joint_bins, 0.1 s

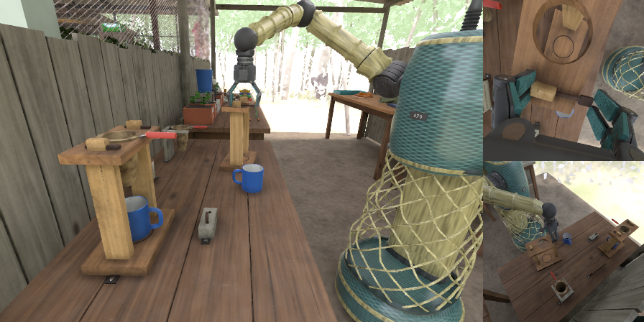R joints 142 44 30 100 124 69 153, 739 -361 1048, 0 0 -100, -84 54 0, 95. Torso joints 599. Base. Camera 1170 537 1187, -40 -84 -36, -91 42 2

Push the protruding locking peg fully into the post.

128 127 128 127 129 128 131 203 128 128 128 128
